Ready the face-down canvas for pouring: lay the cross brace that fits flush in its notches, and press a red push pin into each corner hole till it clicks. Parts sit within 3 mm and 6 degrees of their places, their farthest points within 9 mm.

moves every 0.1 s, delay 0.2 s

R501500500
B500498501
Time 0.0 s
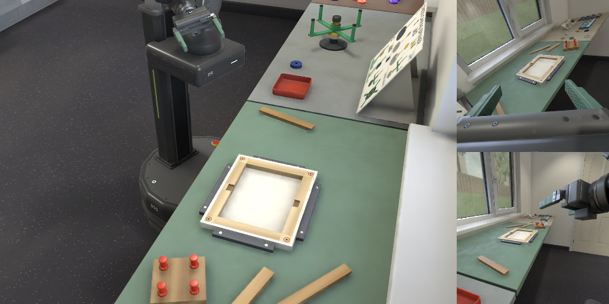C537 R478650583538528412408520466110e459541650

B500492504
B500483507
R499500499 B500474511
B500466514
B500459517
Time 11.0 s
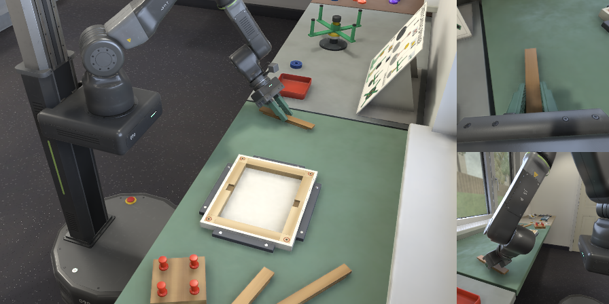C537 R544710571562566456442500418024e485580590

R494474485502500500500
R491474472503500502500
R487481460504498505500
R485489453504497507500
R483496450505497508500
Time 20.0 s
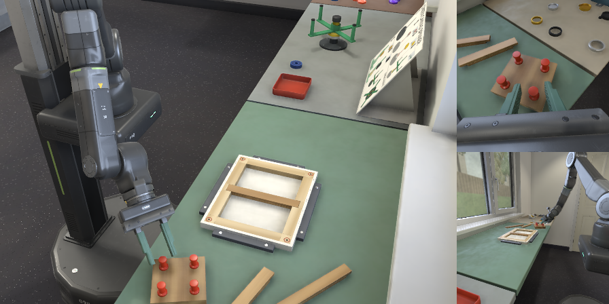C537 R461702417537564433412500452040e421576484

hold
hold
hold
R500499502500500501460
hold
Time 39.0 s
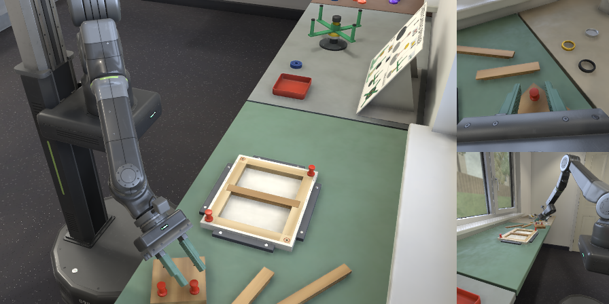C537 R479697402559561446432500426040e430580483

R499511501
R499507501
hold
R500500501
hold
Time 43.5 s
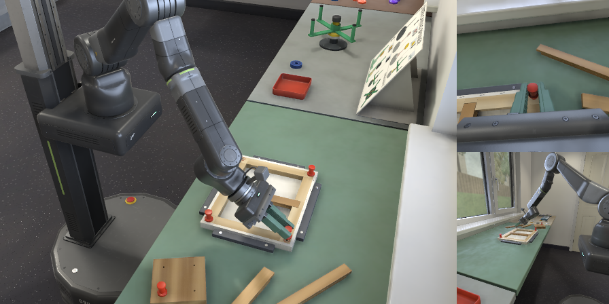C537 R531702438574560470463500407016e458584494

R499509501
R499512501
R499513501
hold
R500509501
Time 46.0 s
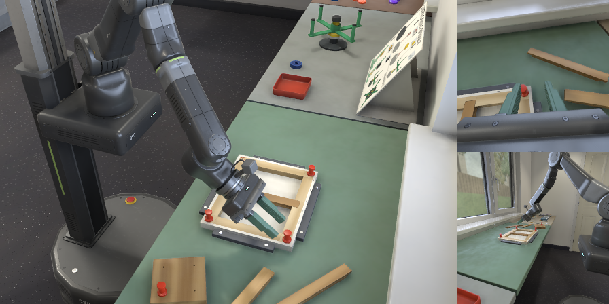C537 R522694434572561467458500409040e453579495

R452497477501509501500
R452498477501509501500
R451499477500509501500
R451498477500509501500
R451498477501509501500
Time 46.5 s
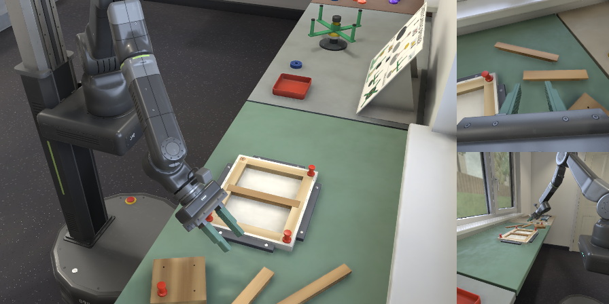C537 R497692421565562456444501417040e440574492

R451498477501509501500
R452499477500509501500
R456500480500509501500
R462502483500508501500
R472502487500506501500
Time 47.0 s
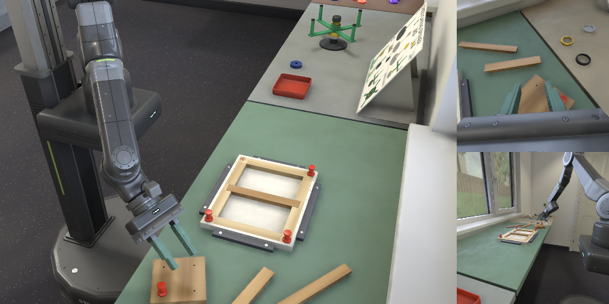C537 R471692408556564447431500427040e428573488

R482503492500504500500
R491502497
hold
R500499501
hold
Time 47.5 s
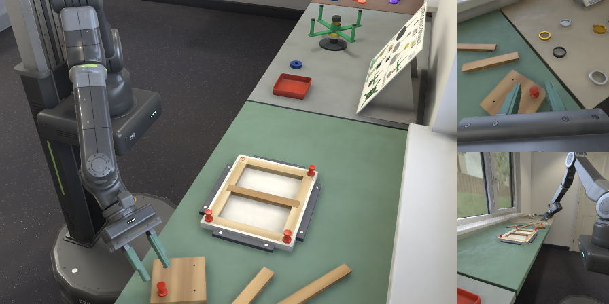C537 R461693403552564443426500433040e422575485

hold
R502503499
R504507497
R505512495
R504515496
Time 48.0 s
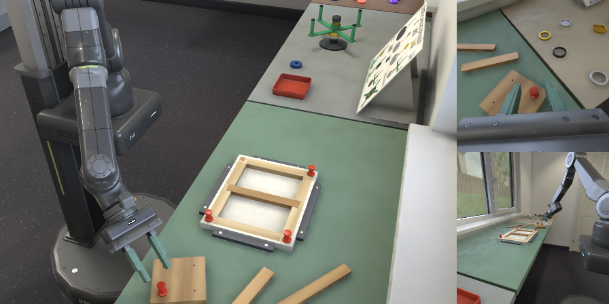C537 R461695402552564443426500433040e422576484

R503516498
R501514500
R499510501
R499507501
hold
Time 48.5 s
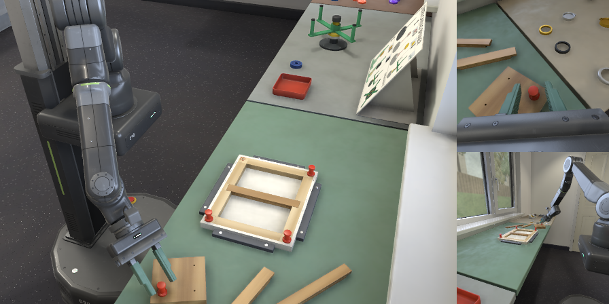C537 R463702400552564443426500433040e423581480

hold
hold
R500500501500500501460
hold
R500499502
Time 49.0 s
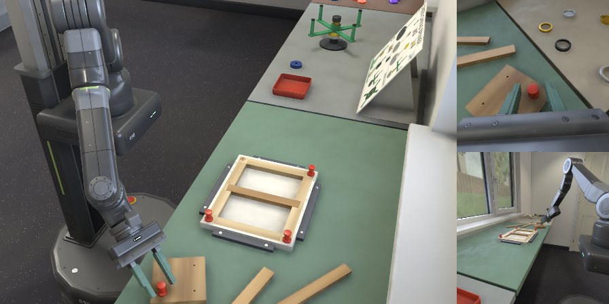C537 R463704400551564443426500433040e423583479

hold
hold
hold
hold
hold
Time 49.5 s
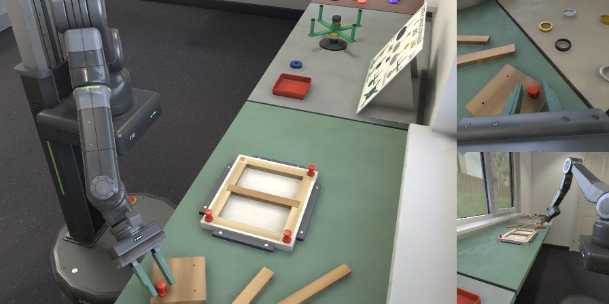C537 R463704401551565443426500433023e423582479

hold
hold
hold
hold
R499494501
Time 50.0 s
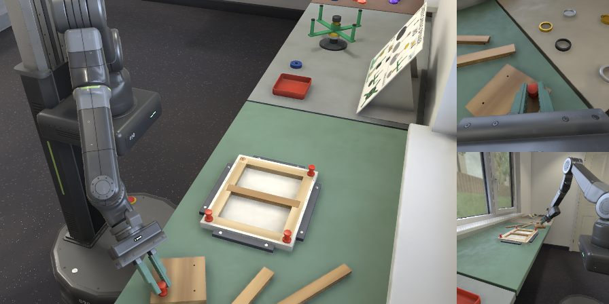C537 R463704401551565443426500433016e423582479

R500488501
R501481503500499500500
R502475507500498500500
R507472520500496500500
R512473534500494500500
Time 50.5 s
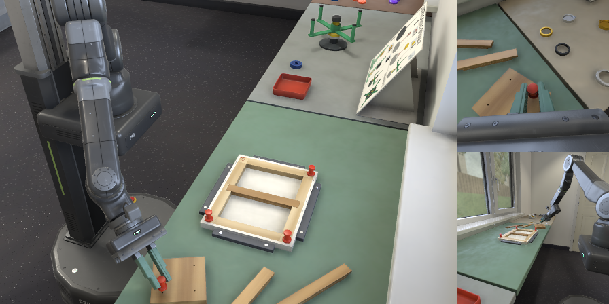C537 R463698401552565444426500432016e423579481

R517481545500492500500
R519490551500491500500
R521498553500490499500
R521501554500489499500
R521502554500489500500
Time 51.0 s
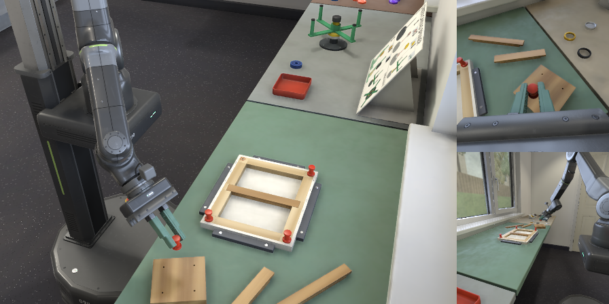C537 R471688422558565450435499424016e425568493

R520503555500489500500
R520503555500489500500
R520503554501489500500
R521502554501489500500
R520502554500489499500
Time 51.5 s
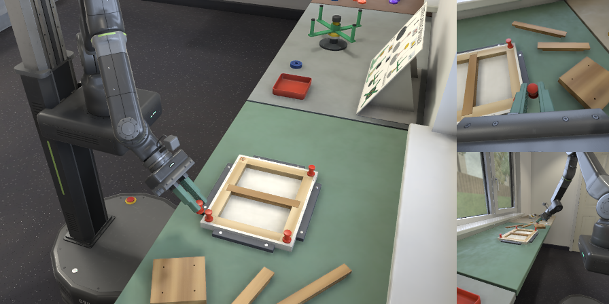C537 R482690450566565462451499413016e428563500

R520503555500489499500
R520504554500489500500
R520504554500489500500
R519506554500489500500
R517508549501490499500
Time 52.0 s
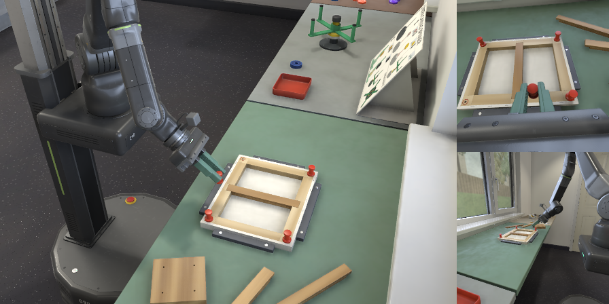C537 R493692478572565476469499405016e435561506

R515510542501492499500
R511510531500495500500
R506509520500497500500
R502505509
hold
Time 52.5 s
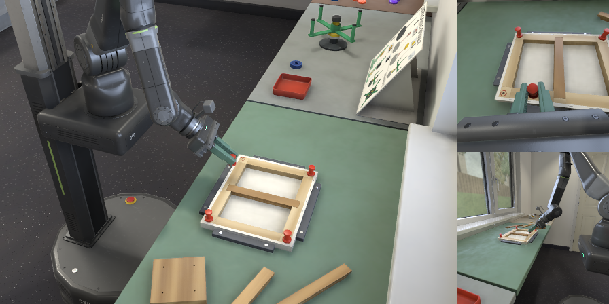C537 R500697500575565486482500402016e446564508

hold
hold
R500499501
R501500503
R504501510
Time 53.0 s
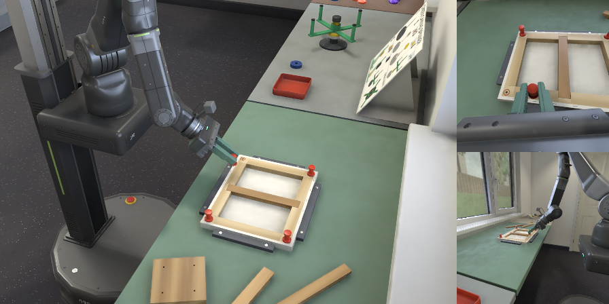C537 R501697501576564487483500401016e447566507

R508502519
R512503527
R513505530500499500500
R511506526
R508507517
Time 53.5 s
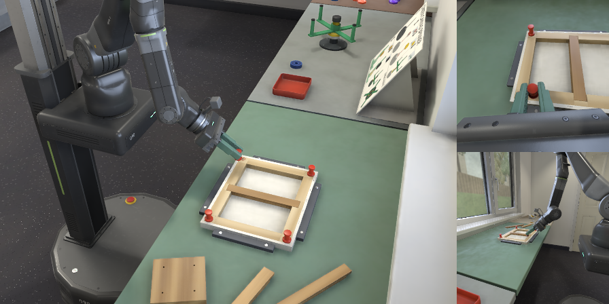C537 R505699509575565487483500401016e452567509

R503506509
R500505504
R499504501
R500505500
R499507500
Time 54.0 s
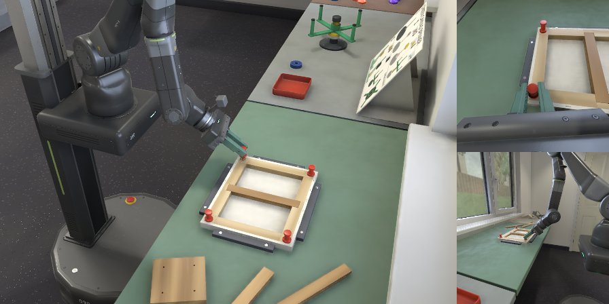C537 R508703516575565488484500401016e460572509

R499509501
R500510501
R500511501
R501509501500500501500
R500507501
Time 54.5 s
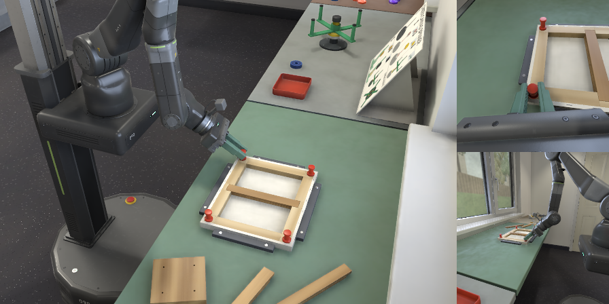C537 R508705515576563488484500401016e462576506

hold
hold
R500504501
R500501501500500502524
hold
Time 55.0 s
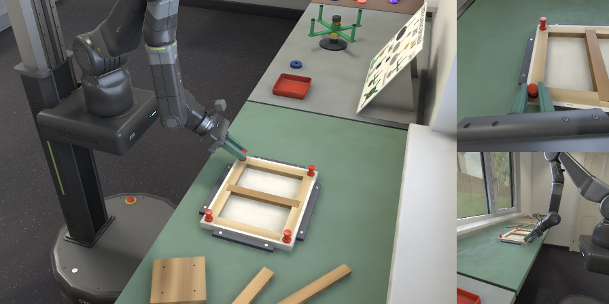C537 R508705515576563487484500401016e462576506

hold
hold
hold
hold
hold
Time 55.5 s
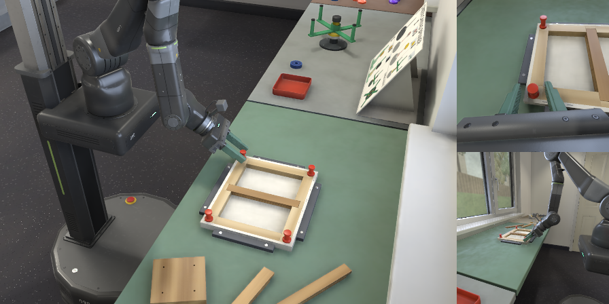C537 R508706515575564487484500401040e462575507

hold
hold
hold
R499499500
hold
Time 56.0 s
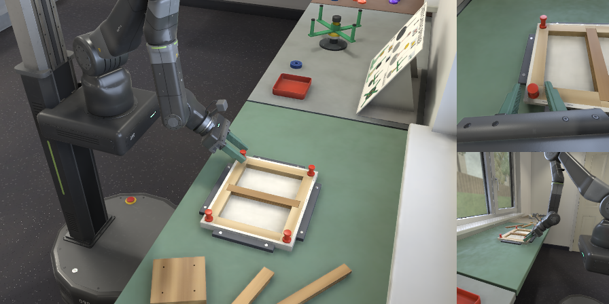C537 R508705515575565487484500401040e462575507

hold
hold
R499495501
R499490501500500500540
R498483501500500500540
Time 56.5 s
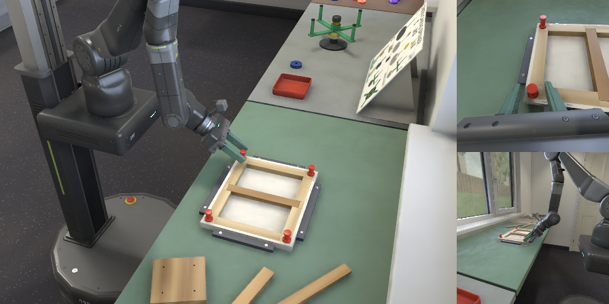C537 R508705515575565487484500401040e462575507

R495476502500500500540
R486468503500500500540
R475464505500500500540
R465464506500500500535
R460466507
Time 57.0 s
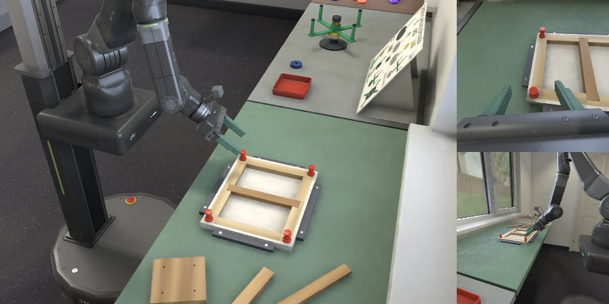C537 R504693516575565488484500401085e453564515

R460470507
R464475507
R474482505
R484489503
R492495502500500500500
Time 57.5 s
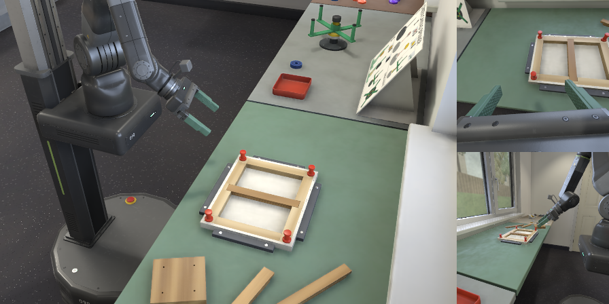C537 R484677519575565488484500401109e429547531

hold
hold
hold
hold
hold
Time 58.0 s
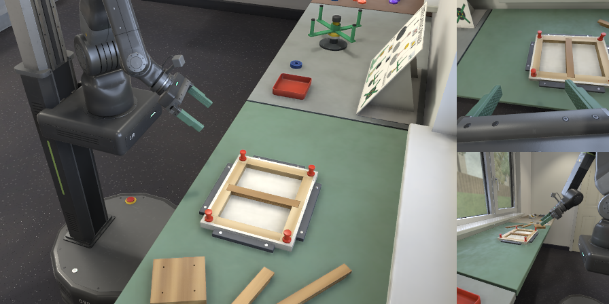C537 R481675520575565488484500401109e424544536

R501500500
hold
hold
hold
hold
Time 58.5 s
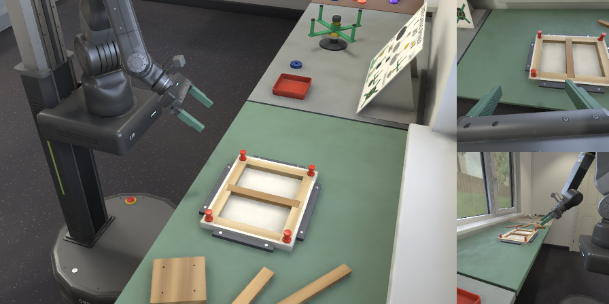C537 R481675520575565488484500401109e424544536

hold
hold
hold
hold
hold
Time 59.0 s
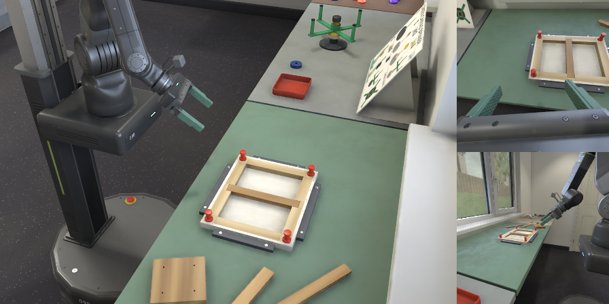C537 R481675520575565488484500401109e424544536

hold
hold
hold
hold
hold
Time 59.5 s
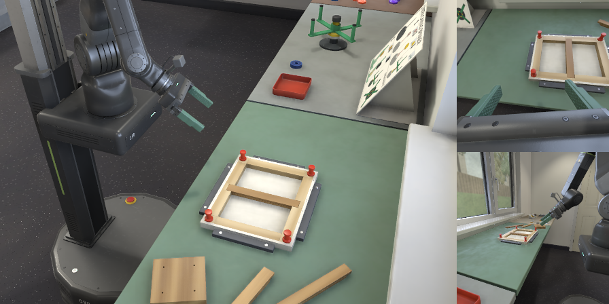C537 R481675520575565488484500401109e424544536

hold
hold
hold
hold
hold
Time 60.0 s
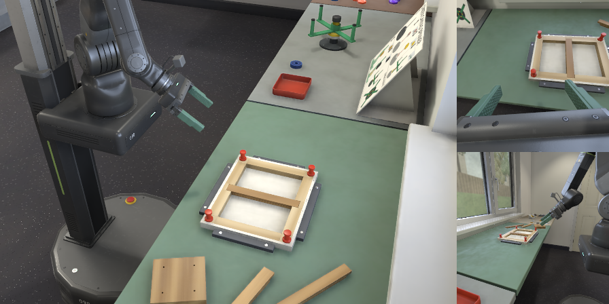C537 R481675520575565488484500401109e424544536

done
